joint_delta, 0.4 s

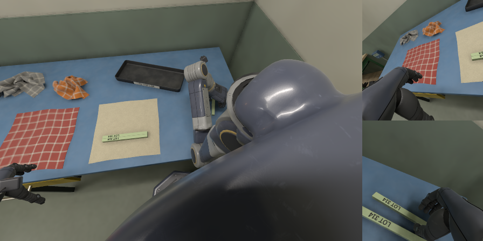R joints -6 12 34 110 -50 -115 87, 288 -436 896, 10 -10 -99, -72 -69 -1, 31, tips 14 24 125, 21 70 125, 4 70 126, -12 70 121, -28 72 110. L joints 85 41 -71 132 41 -97 19, 383 279 999, 0 0 -100, -100 0 0, 96, tips 15 12 123, 21 -106 124, 4 -106 125, -13 -107 122, -28 -104 102. Torso joints 610. Base. Head -40 62. Camera 81 -41 1452, 36 -30 -88, -64 -77 0

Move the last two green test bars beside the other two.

R483539532470469503471515t500491500i500508500m500508500r500508500l500508500 L499501501500501499501500 B500500500
